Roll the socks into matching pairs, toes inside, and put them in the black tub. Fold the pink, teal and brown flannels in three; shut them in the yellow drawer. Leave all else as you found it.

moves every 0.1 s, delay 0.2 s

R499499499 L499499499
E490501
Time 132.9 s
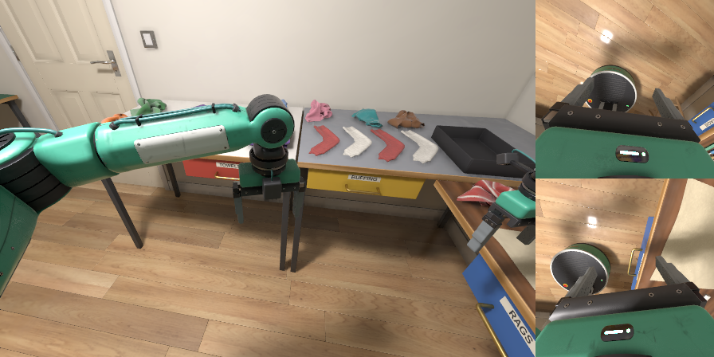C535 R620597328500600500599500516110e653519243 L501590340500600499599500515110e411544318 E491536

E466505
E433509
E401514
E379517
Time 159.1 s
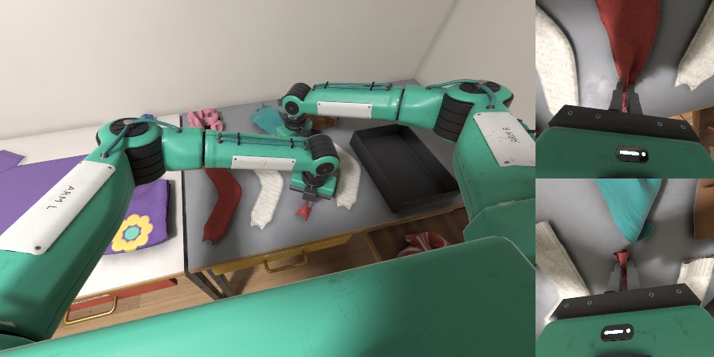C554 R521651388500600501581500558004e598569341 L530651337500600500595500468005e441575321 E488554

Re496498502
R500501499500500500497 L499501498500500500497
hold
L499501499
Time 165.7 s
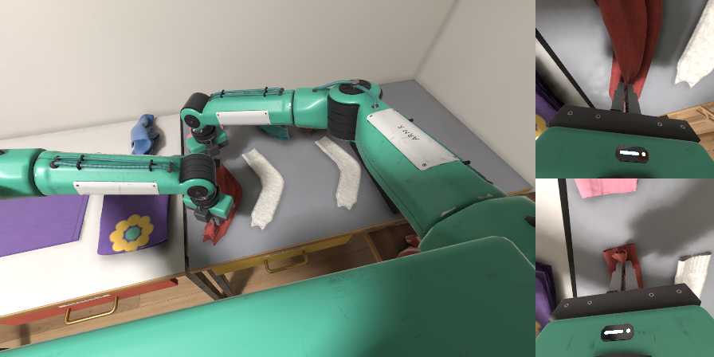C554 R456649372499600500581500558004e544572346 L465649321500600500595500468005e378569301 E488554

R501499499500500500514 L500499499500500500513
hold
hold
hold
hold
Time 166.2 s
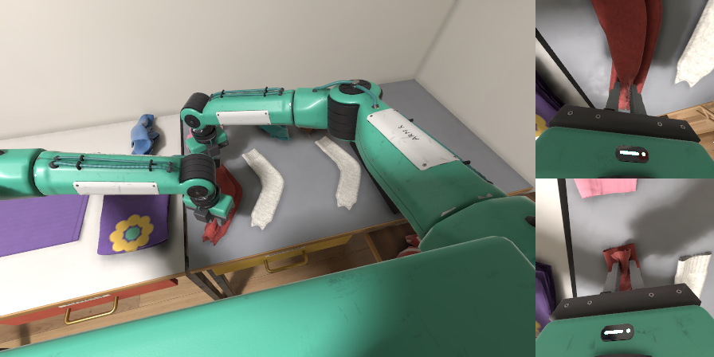C554 R456649372499600500581500558018e544572346 L465649321500600500595500468018e378569301 E488554

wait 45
R501499499500500500517 L501499499500500500518
hold
hold
hold
R501499499500500500518 L501500499500500500517
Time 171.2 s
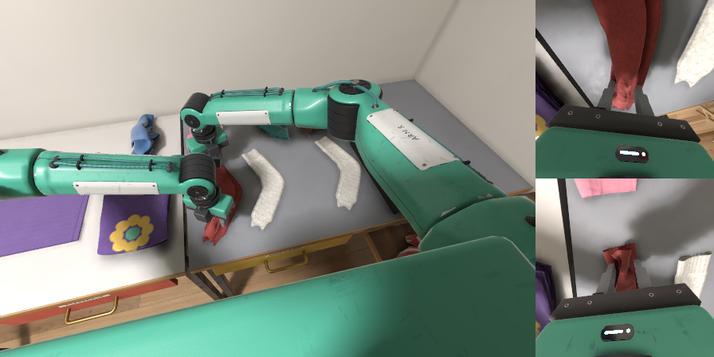C554 R456649371500600500581500558035e544572346 L465649321500600500595500468036e378569301 E488554

hold
hold
hold
R500499499500500500517 L500499500500500500518
hold
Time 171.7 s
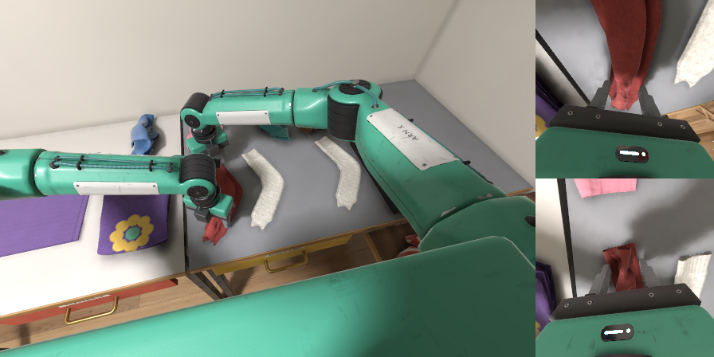C554 R456649371500600500581500558053e544572346 L466649321500600500595500468053e378569301 E488554

R501499499
L501499499
L501498499
R501496499 L501496498e502495502
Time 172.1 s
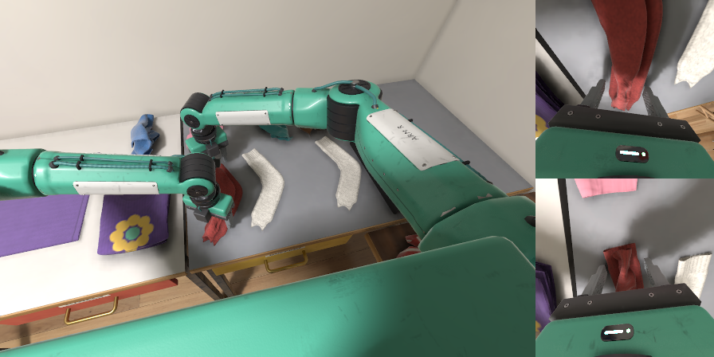C554 R456649371500600500581500558070e544572346 L465649321501600500595499468071e378569301 E488554

R501492499 L500493498
R502487499 L500488498
R503482499 L500483497
R503477498e502485503 L500479496
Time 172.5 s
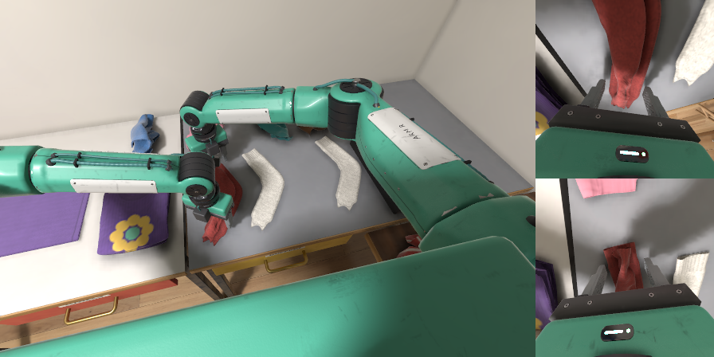C554 R456647371500600500581500558070e545572346 L465648321501600500595499468071e378567301 E488554

R503473498e503484503 L499476495
R504471498 L499474495
R505472498 L499475495
R503481499 L499483497
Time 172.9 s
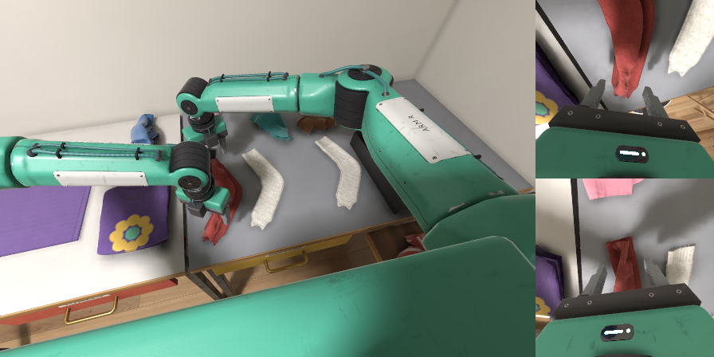C554 R458637371500600500581500558070e547566348 L465638319501600500595499468071e377562301 E488554

hold
L501499500
hold
hold
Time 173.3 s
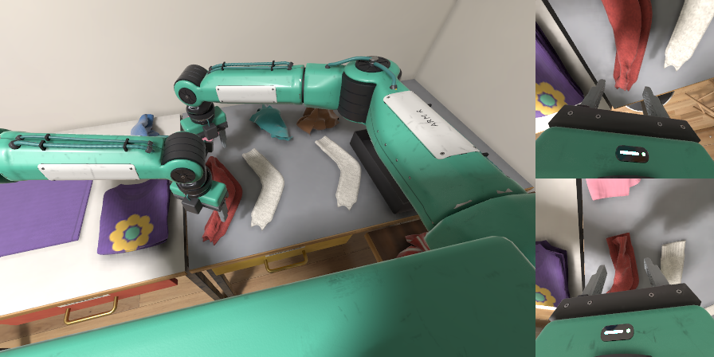C554 R458631371500600500581500558070e548562348 L464632319501600500595499468071e375559300 E488554

hold
R501499498
hold
R502499499
hold
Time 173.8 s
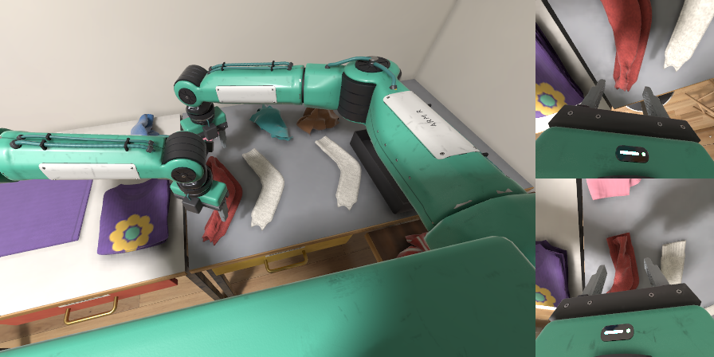C554 R458631371500600500581500558070e549562348 L464632319501600500595499468071e375559300 E488554

hold
hold
R510497499500501503504 L500499496501507501497
R521494499499502506509 L500500494502514502495
R526493499498502507500 L500500494503517502500
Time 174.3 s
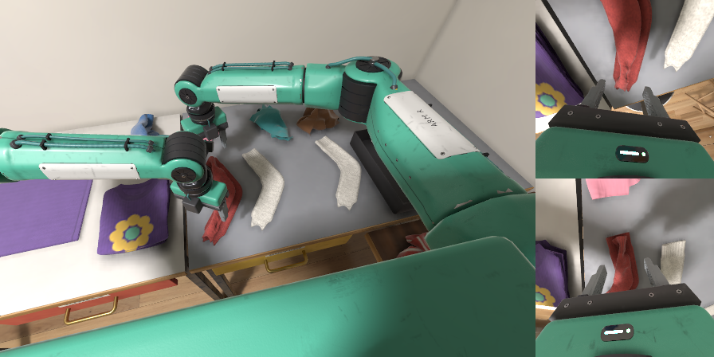C554 R459631371500600500581500558070e549562348 L464632319501600500595499468071e375559300 E488554

R525494498497502507504 L500500494503518502500
R524495498497503507500e534502499 L499500494503518501500e500494500
R523495498498503507504 L499500495503517501495
R522495497498503507500 L500501494502517501500
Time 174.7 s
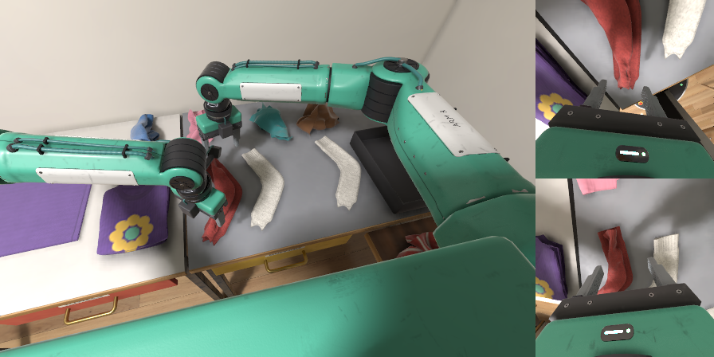C554 R468629370490599497583509556083e563564349 L464632317499600504585503447066e375558300 E488554

R521496495498502507505 L500501494502517502500
R520496495498502507500 L499501495503517502500
R519497495497503507504 L499502495503517502496
R518498494497503507500 L499502496503517501500
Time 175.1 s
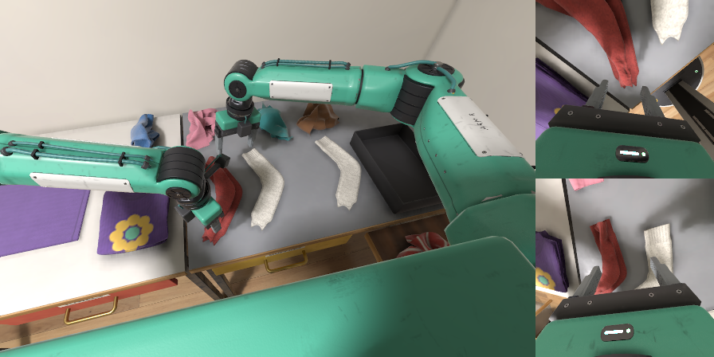C554 R477627370480598495583520552092e578565347 L464633315499600508568506427061e375556300 E488554

R517498494498502507504 L500502496502517501497
R516498493498502507500 L500502496502517502500
R515499493498503506500 L500503496503517502500
R514499492497503506500 L500503496503517501500e498494499
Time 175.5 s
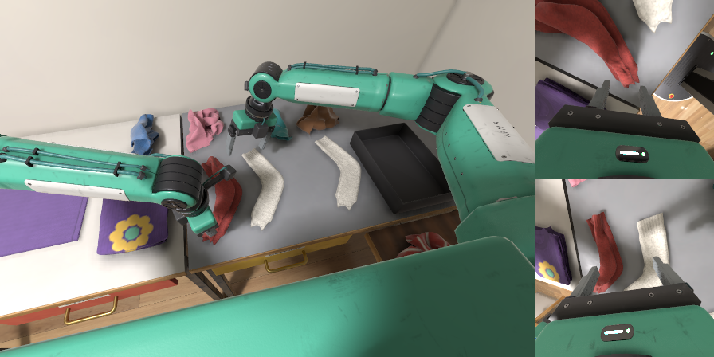C554 R485626368469595493583531548100e591568344 L463634313499599512547511413054e374555300 E488554

R513500491497502506500 L499503496502518501496e498494500
R512500491497501507500 L499503497502517502500
R512500490497501507503 L500503497503517501497
R513501490497502506500 L500503497503517501500
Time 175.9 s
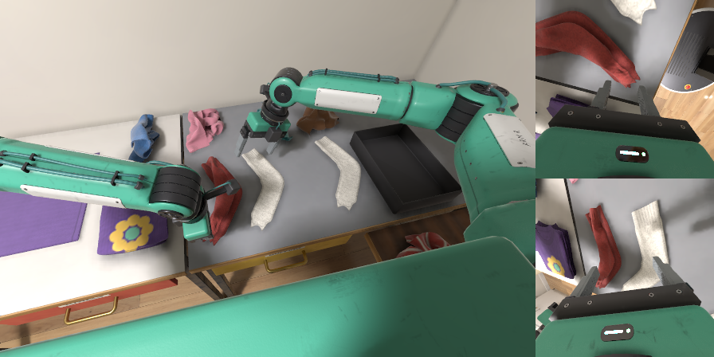C554 R491626365460591490581540543100e601570340 L463636312501599515523515404050e374554300 E488554

R512502489497502506500 L499504498503517502500
R512502489497502506500 L500504498502517502500
R512502488497502506503e518503488 L500504498502517501496
R511503488497502506500 L500504498503517501500
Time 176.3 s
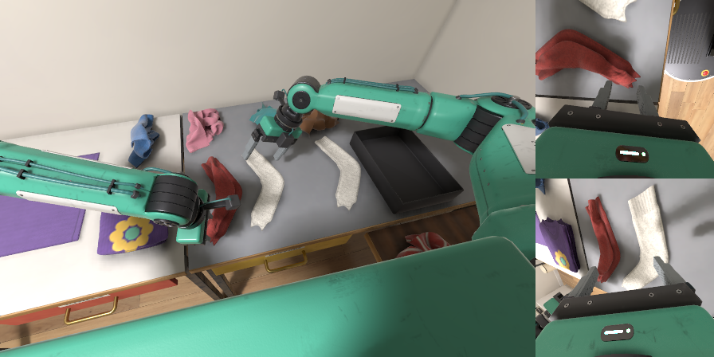C554 R496627361452587488578548539103e610574334 L463637311503598519500519402047e373553299 E488554

R511503487498502506500 L500504499503516501500
R510503486497502506500 L500505499502510501500
R510504486497501506500 L499506499501504500500
R509505486497501506500 L500508499
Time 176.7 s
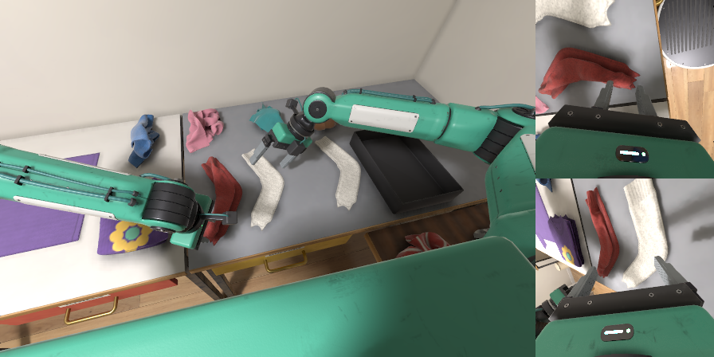C554 R500628357444582486574557535106e619575328 L463639311506598521475522406043e372552298 E488554

R509505485497502506503 L500509500501499499500
R508505485497502507500 L500510500502499500500
R507505484497502507500 L500511500502500500500
R506506483497502506500 L500512499
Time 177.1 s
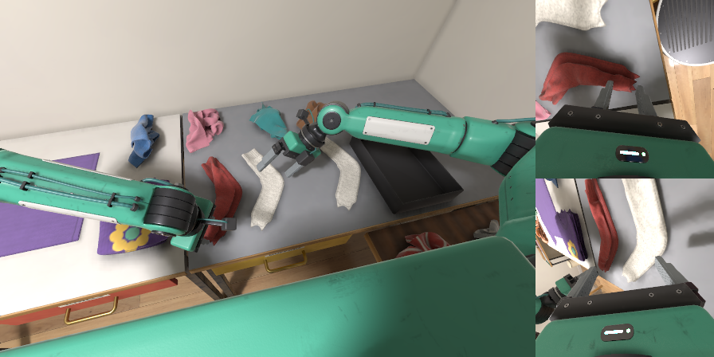C554 R505631350436575484569566530109e626578322 L463643311508597522469524408043e372555298 E488554

R505506484498502505500 L500511500501500499500
R503504490499501503500 L500506500
hold
hold
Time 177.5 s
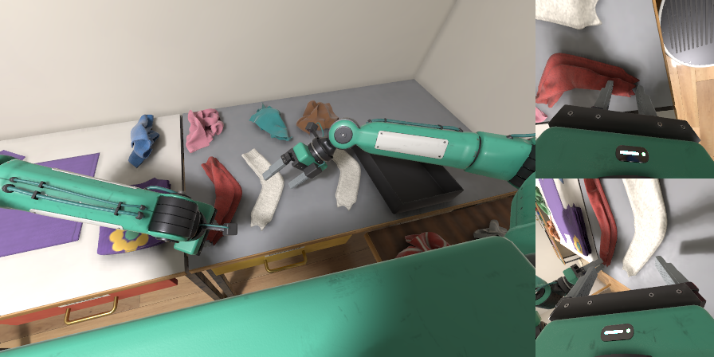C554 R508633344429568483564573525109e631581315 L463648311508597524469526408043e372559298 E488554

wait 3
R499499498 L499499499
hold
R499499499
hold
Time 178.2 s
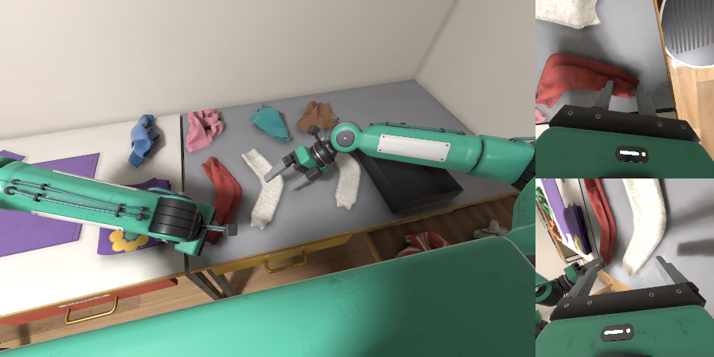C554 R508634343428567483563574524109e632581315 L463649311508597524470526408043e372560298 E488554

hold
L500502499
L500503499
L499504499
L499504499e502498502
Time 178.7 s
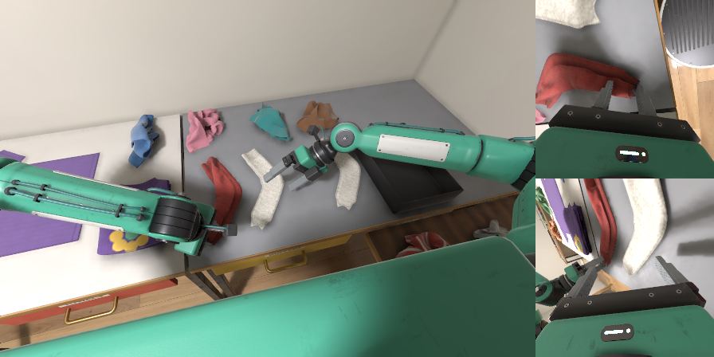C554 R508634343428567483563574525109e632581315 L462649311508597524470526408043e372560298 E488554

Le503498502
L500502499500500500495
hold
L500502499500500500495
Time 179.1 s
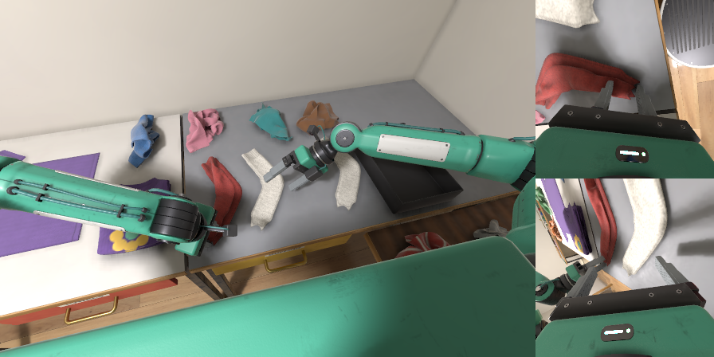C554 R508634343428567483563574525109e632581315 L462650312508597524469526408042e373560299 E488554

hold
hold
hold
L500501499501500500495
L500502499
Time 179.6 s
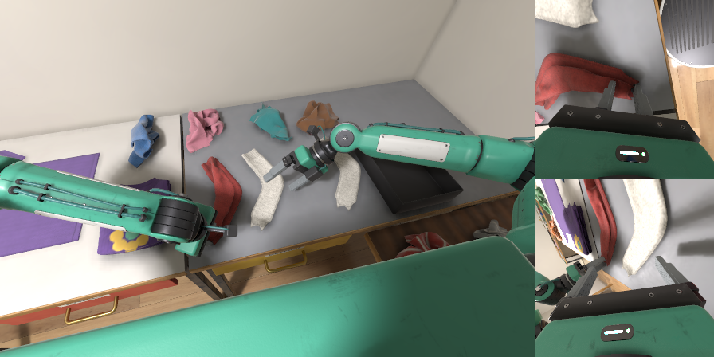C554 R508634343428567483563574524109e632581315 L462651311508597524469525408034e373560299 E488554

hold
hold
L500501500500500500495
L500502500
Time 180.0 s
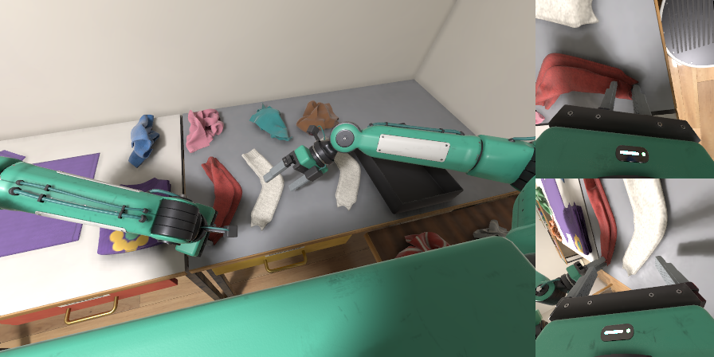C554 R508634343428567483563574525109e632581315 L462651311508597524469526408029e373560299 E488554

hold
hold
L500501500501500499495
hold
L500501499500500500497
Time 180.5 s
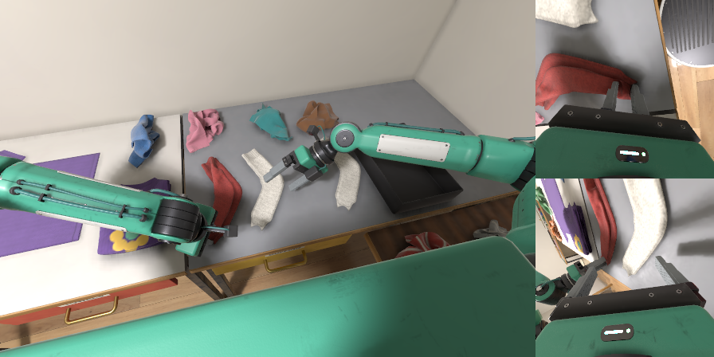C554 R508634343428567483563574525109e632581315 L462651312508597524469525408024e373560299 E488554

hold
hold
hold
L500501499501500500495
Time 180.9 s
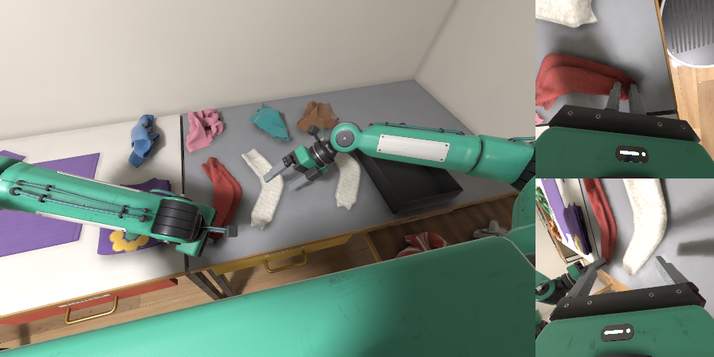C554 R508634343428567483563574525109e632581315 L462651312508597524469525408016e373560299 E488554

hold
hold
hold
L500501499500500500497
hold
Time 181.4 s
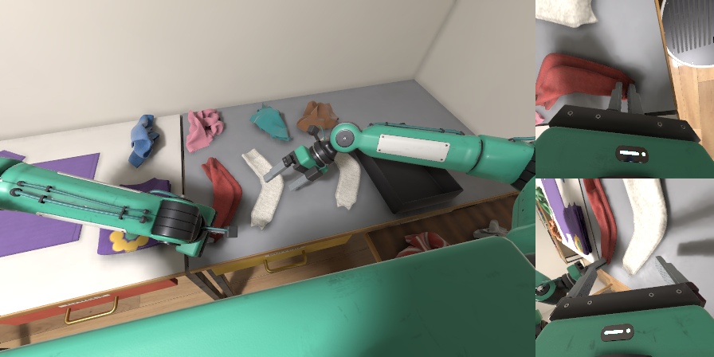C554 R508634343428567483563574525109e632581315 L462651312508597525469526409011e373560299 E488554

L500501499500500500497
hold
hold
hold
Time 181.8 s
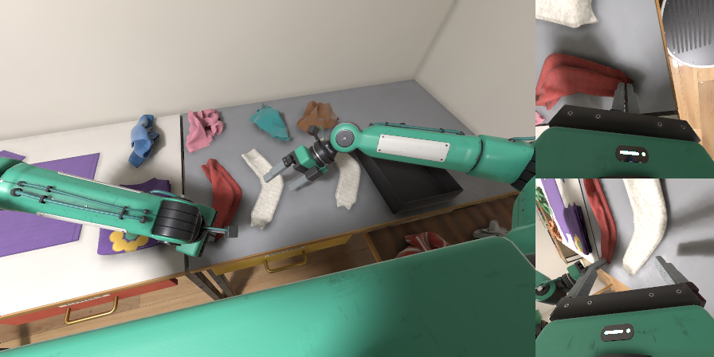C554 R508634343428567483563574525109e632581315 L462651312508597525469526409003e373560299 E488554

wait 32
L500498499494500501500
L500495500489500503500
L500492501487500505500
L501491500487500505500
L501490500487500504500
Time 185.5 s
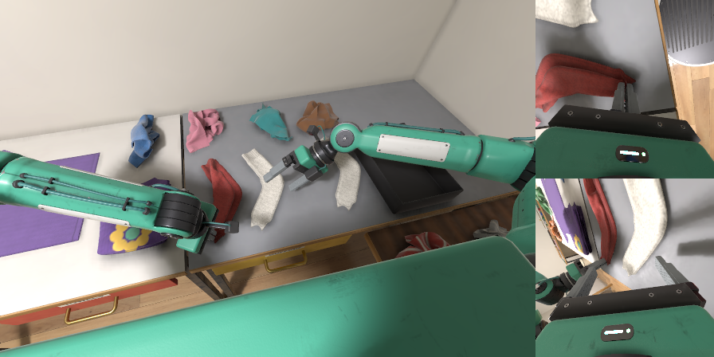C554 R508634343428567483563574524109e632581315 L463650312506598518469519407003e375558301 E488554

L500491500487500504500
L499491500487500504500
L500491500488500504500
L500494500493500502500
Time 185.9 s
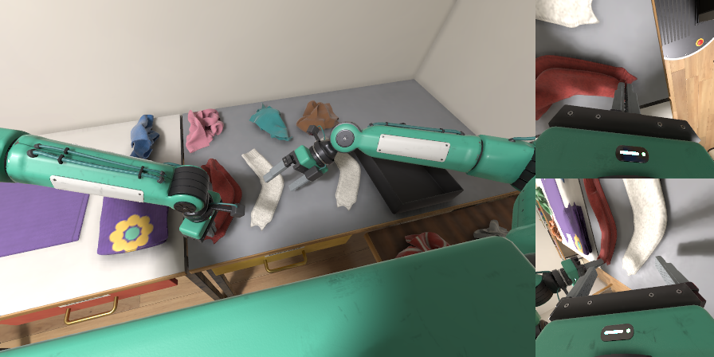C554 R508634343428567483563574524109e632581315 L463647312500600501468501405003e379552304 E488554

L500498499497500501500
hold
hold
hold
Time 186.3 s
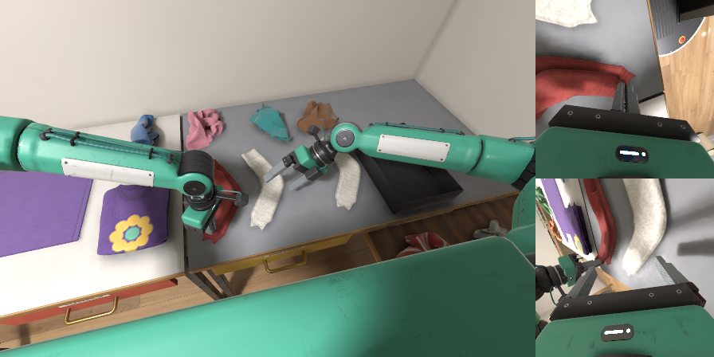C554 R508634343428567483563574524109e632581315 L463645313496599487469486406003e382551306 E488554

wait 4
L500497501494500502500
L501495503487500504500
L502494505484500506500
L502495506483500506500
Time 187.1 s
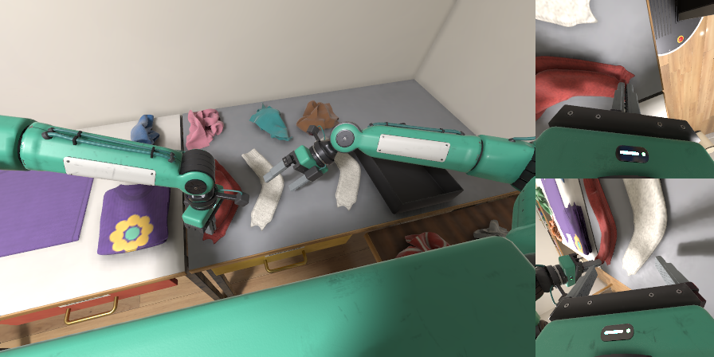C554 R508634343428567483563574525109e632581315 L463644313494598483469482407003e383551307 E488554

L501497505483500505500
L501498505484500505500e520508511
L502498505486500505500e522507511
L503499506488500504500
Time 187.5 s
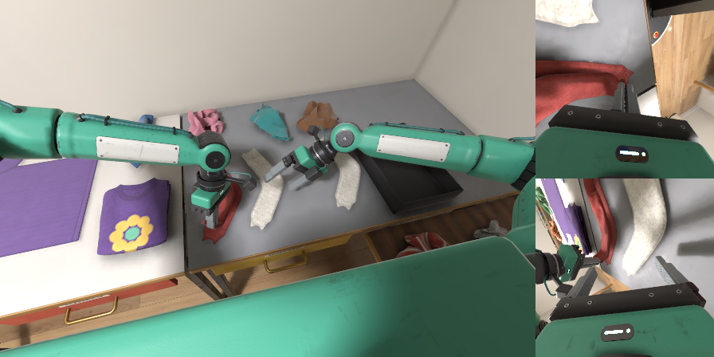C554 R508634343428567483563574524109e632581314 L464643316487590460471457414003e390554311 E488554

L502501506488500504500
L502503507488500504500
L502503507488500504500
L502503506488500504500
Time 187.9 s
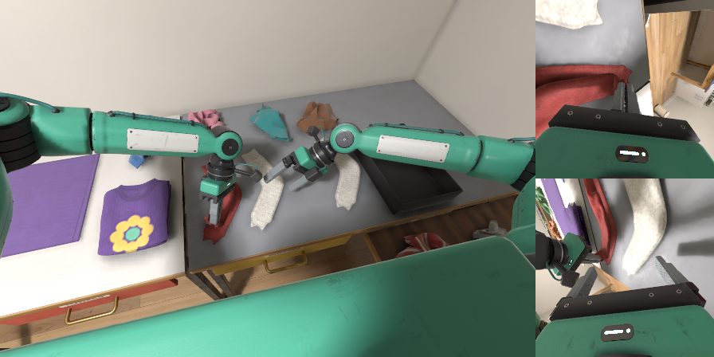C554 R508635343428567483563574524109e632581314 L465643319481580443475440424003e399558315 E488554

L501503504488500504500
L501503503489500504500
L500504502492500503500
L500504502495500502500
